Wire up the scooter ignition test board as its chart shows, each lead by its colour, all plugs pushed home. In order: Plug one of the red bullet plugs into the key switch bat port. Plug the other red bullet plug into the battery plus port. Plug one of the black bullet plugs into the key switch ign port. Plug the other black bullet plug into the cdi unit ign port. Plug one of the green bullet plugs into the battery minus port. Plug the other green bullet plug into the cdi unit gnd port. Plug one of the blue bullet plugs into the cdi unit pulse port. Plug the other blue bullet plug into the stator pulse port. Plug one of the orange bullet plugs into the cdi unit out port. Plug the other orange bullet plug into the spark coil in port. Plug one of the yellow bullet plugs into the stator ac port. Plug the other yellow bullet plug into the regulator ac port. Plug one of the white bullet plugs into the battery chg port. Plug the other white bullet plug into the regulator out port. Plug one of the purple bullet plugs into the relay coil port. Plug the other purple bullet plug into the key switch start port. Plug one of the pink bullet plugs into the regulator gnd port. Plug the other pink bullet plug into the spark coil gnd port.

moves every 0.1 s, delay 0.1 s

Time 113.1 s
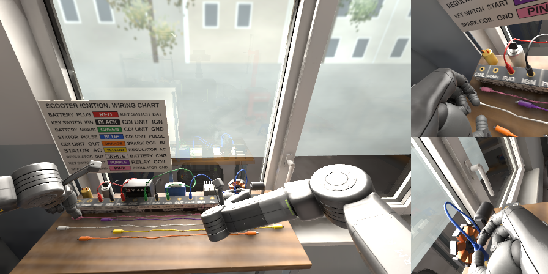C525 R527620373493544590599495510002t518534606i519557608m506545565r490542557l478541552e567562309 L398607338506600506573500431006t518468606i518438608m507456574r490459566l479460560e367546254

R501504499
R501503499
Rt499504498
Rl500501500
Rt499505497i500495497m500500499r500500499l500501499
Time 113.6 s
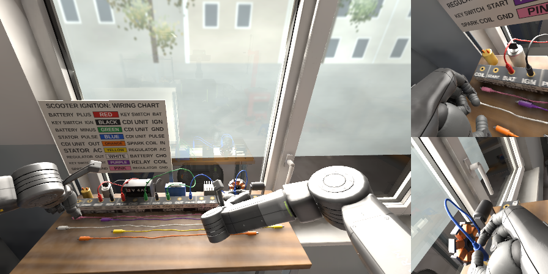C525 R527622373493543590599495510002t518534606i519556608m506545565r490542557l478541552e566563309 L398607338506600506573500432006t518468606i518438608m507456574r490459566l479460560e367546254

Rt500506497i501494497
Rt499507497m500500498r500501499
R501501499t500509496i502492496m500500499
Rt501514492i503487492
R501502498t501518490i503484489
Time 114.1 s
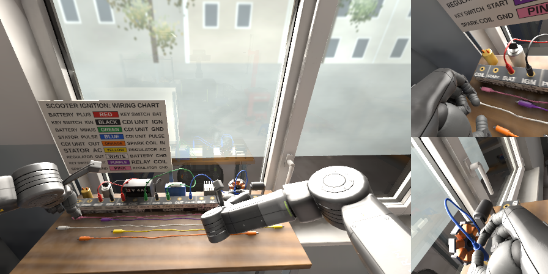C525 R527622373493544590599495510001t518534606i519556608m506545563r490543556l478542551e566563309 L398608338506600506573500431006t518468606i518438608m507456574r490459566l479460560e367546254

hold
R500502497t501519489i504483489
R500503497
R500505497
R499506497
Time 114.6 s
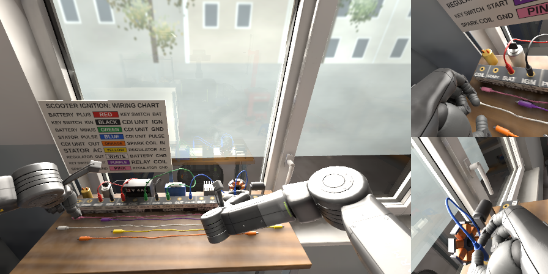C525 R527622373493543590599495510001t518535606i518557608m506545563r490543556l478542551e566563309 L398607338506600506573500431006t518468606i518438608m507456574r490459566l479460560e367546255

R499507497
R499507498
R500508498
R499509497
R499509497
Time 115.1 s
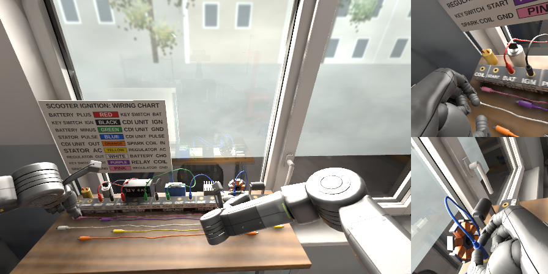C525 R527623373493543590599495510000t519536606i518557608m506545563r490543556l478542551e566564310 L398608338506600506573500432006t518468606i518438608m507456574r490459566l479460560e367546255

R499509498
R499510498
hold
hold
hold
R499505497t499511494i503487493 Lt500502500i500498500
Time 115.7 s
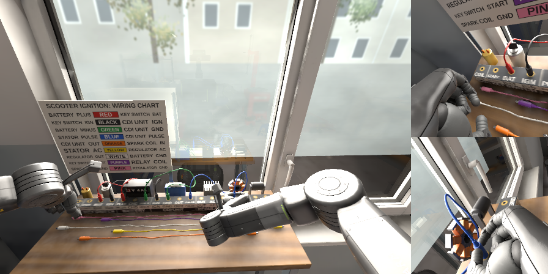C525 R526624373493543590599495510000t520536606i518557608m506545563r490543556l478542551e565565310 L398607338506600506573500431006t518468606i518438608m507456574r490459566l479460560e367546255

Rt500503499i501497499 L501500500499501501500
R500503498500500500500t500499500i500501500 L502501499498503502500e500504502
R501500498t500498500i500501500 L502502498498505503500
R502495495t500497501i500502500 L501502498498506503500
R502493490t500499500i500499500 L501502498497506503500
R503492484t500496500i500503499 L502502498497506503500
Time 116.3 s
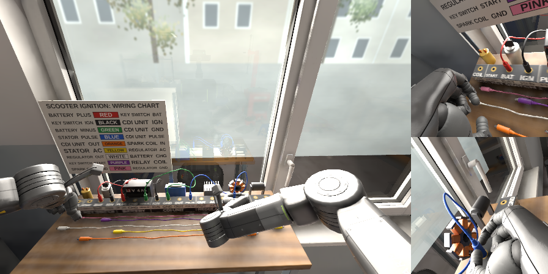C525 R527625372493543590599495510003t520534606i518559609m506545563r490543556l478542551e565565309 L398609337503600503569500427009t518470606i518436608m507456574r490459566l479460560e367548255

R503491479499499500500t499496501i499506499m500499505r500498503l501498502e503487500 L503502498498506504500
R504492479496496500500t498496500m500498507r500499503l500499503e505478499 L502502498498506504500
R504492481493493499500i499503500m500499507r500498507l501498506e511475497 L502502498498506504500
R505493486489490498500m500500506 L502502498498506503500
R504495488486488497500t499500500r500500504l500500503 L502502498498506503500
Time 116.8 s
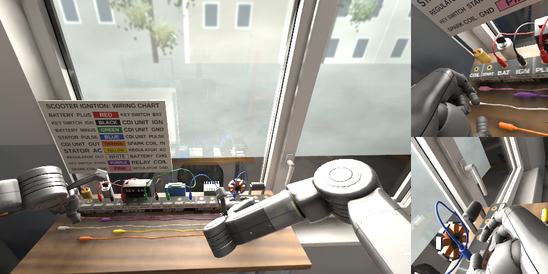C525 R528621363489547587599495515010t518530606i517565608m506543570r490542560l478540555e569558309 L398611337497600499561501421009t518470606i518436608m507456574r490459566l479460560e367548256

R505495490485487496500m500500503r500500502l500500502e526483492 L502502498498506504500
R504494490485486496500r500500502l500500502e527483490 L502502498498506504500
R504494490486486495500 L502502498498506504500
R504492490487486494500r500499501 L502501499498506504500
R505495489486486493500 L501503498498506504500
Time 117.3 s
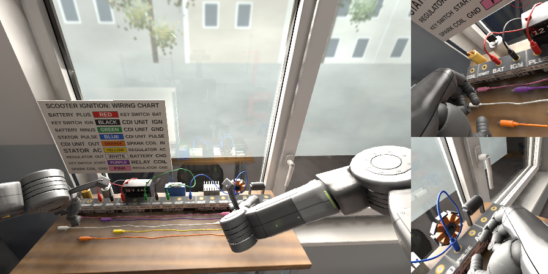C525 R529619357474570567591495540010t517529606i517565608m506543574r490541566l478539559e582546303 L398612336490599495551501414009t518470606i518436608m507456574r490459566l479460560e367548256

R505494490486486493500 L501503498498506504500
R504495490487486492500 L502502498498506503500
R504495490488487492500 L502502498499506503500
R504495490488487491500e511489491 L502502498499506504500
R505494491488486490500e512491491 L502503498499506504500e500506500
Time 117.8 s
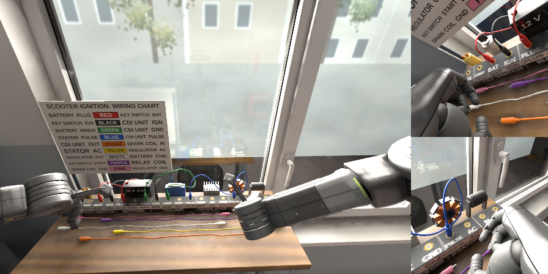C525 R530618352472585545580495560010t517529606i517565608m506543574r490540566l478539560e588539299 L399614336484598494543501410009t518470606i518436608m507456574r490459566l479460560e367548257

R504494491489486490500e513497492 L502504498499506504500
R504495490489486489500e510499494 L501506498499506504500e499508500
R504497491490486489500 L502506498499506504500e499506500
R504500492491486488500 L502507498499506504500
R503503493491487488500 L501506498499506504500
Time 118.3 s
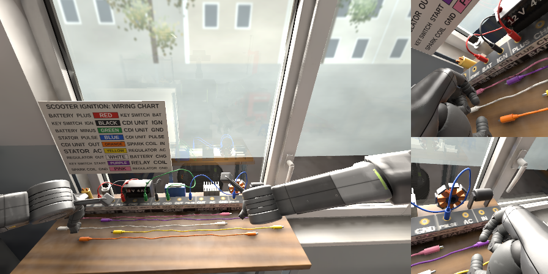C525 R532616346482596519560496580010t517529606i517565608m506543574r490540566l478539560e593536295 L399617335476597494532502405009t518470606i518436608m507456574r490459566l479460560e367550257

R502506494492487487500e494497503 L501506499499506504500
R502508495493486487500e495506505 L501507499499506504500
R502509494493486487500e495506505 L502507499499506505500
R503509494494486486500 L502506498500506505500
R502508495495486486500 L502506498500506504500
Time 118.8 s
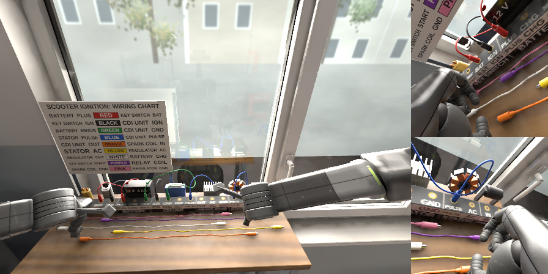C525 R534620343499600505541496591010t517529606i517565608m506543574r490540566l478539560e591537296 L399621335469595495522502403009t518470606i518436608m507456574r490459566l479460560e367551258

R502508495496486485500e492504506 L501506498500506504500
R501508494496487485500e493509507 L501507498500506504500e499506501
R502509494497487485500 L502507498500506504500e499508500
R502508495498487486500e493502505 L501506499500506504500e499509499
R502508494498487486500e489504506 L501505499500506504500e500507499
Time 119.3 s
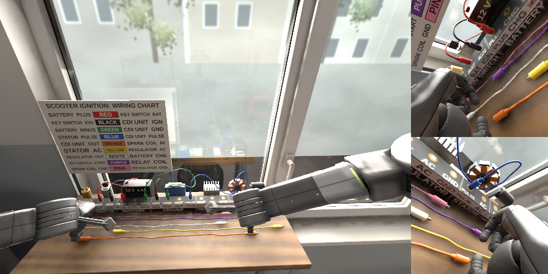C525 R535624341524597500517496598010t517529606i517565608m506543574r490540566l478539560e586538299 L399624335461592498512503401009t518470606i518436608m507456574r490459566l479460560e367553258

R502507494499488487500e492508506 L501505498500505504500
R501506496500490490500e493507505 L502504498500504503500
R502505497500494493500e496504503 L502503499500503502500
R502502498500497496500 Le500500500
hold
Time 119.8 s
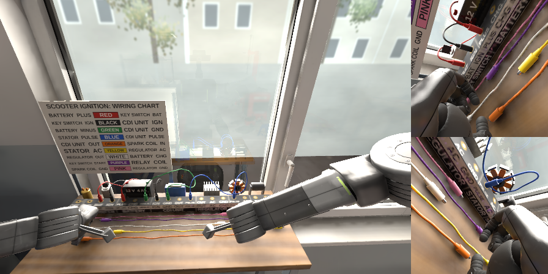C526 R537627339543590504497496600010t517529606i517565608m506543574r490540566l478539560e582540302 L399627334456590501503503400009t518470606i518436608m507456574r490459566l479460560e367555258

hold
hold
hold
R500506501 L500502500
R500514501 L499506499
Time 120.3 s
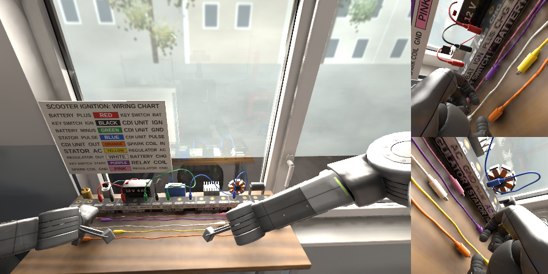C525 R537628339544590505497496600010t517529606i517565608m506543574r490540566l478539560e581541302 L399628335456590501503503400009t518470606i518436608m507456574r490459566l479460560e367555259

R501517500 L499511499
R501514500 L498513500
R501511499 L499514500
R501509498 L500513499t499498500i500503500
R501505495 L501512499t499495500i500505500
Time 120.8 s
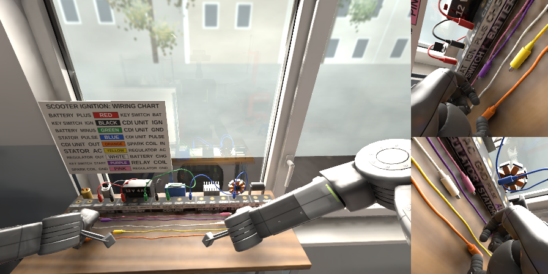C525 R536636339544590505497496600010t517529606i517565608m506543574r490540566l478539560e580546304 L398634335456590501503503400009t518470606i518436608m507456574r490459566l479460560e368558260

R501502494 L500509499
R501502494 L500507499t500497500i500505500
R501503497t500503500i500497499 L501504499i501505500
R501504499t500505500i501494500 L502502499500501500500i501505500
R501503501 Lt500501499i500501499
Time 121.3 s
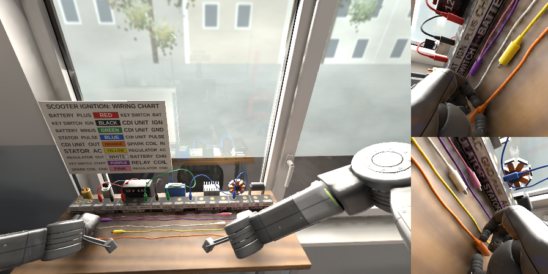C525 R536638338544590505497496600009t517530606i517565608m506543574r490540566l478539560e580547305 L397638336456590502503504400002t517466606i518442608m507456574r490459566l479460560e368559261

R501502501i500495500 Lt501497498i500503498m500500498r500500498l500500498
Ri500495500 L501502498t502494497i501505497m500500497r500500497
Rt500501500i500495500 Lm500500497l501500497
Rt500497500i500499500 Lt501493498i501507498m500500497r500500497
Rt501501499i501498499m500501499 Lm500500497r500500497l501499498
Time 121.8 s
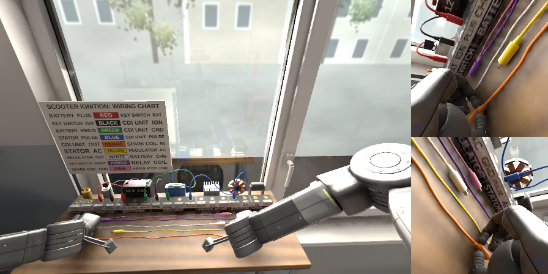C525 R536638339544590505497496600002t517534606i518558608m506543574r490540566l478539560e579547305 L397638336456590502503504400001t517465605i519442607m507456571r490460564l479460558e368559261

R501502498499500500500t501504497i501496497m500500497r500500497l501500497 Lm500500497r500500497l501500498
Rt501507497i501493497 Lt501493497i501507497m500500497r500500497l500500498
Rm500500497r500500497
Rt501506498m500500497r500500497l501500498 Lm500500497r500499497l500500498
Ri501493497m500500497r500500497l500500498
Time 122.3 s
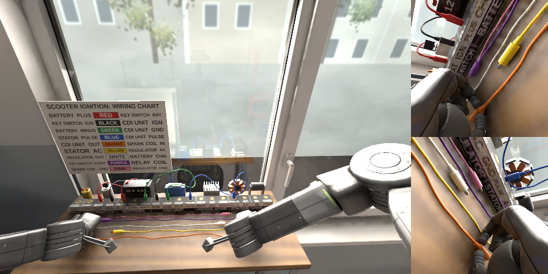C525 R536638339544590505497496600001t518535605i519558607m507543571r490540563l479539557e579547305 L398638336456590502503504400001t517465606i518443607m507456567r490460560l479460554e368559261

Rt501507497m500500497r500500497l500500498 Lm500500497r500499498l500499498
R501499499m500500497r500500497l500500498 L501500498
R500496499 L502495498m500499498r499499498l500499498
R500490499m500500497r500501498l500501498 L504486498
R498482499t500504498i501495498l500501498 L505475499t501494497i501506497r499499499l500499499
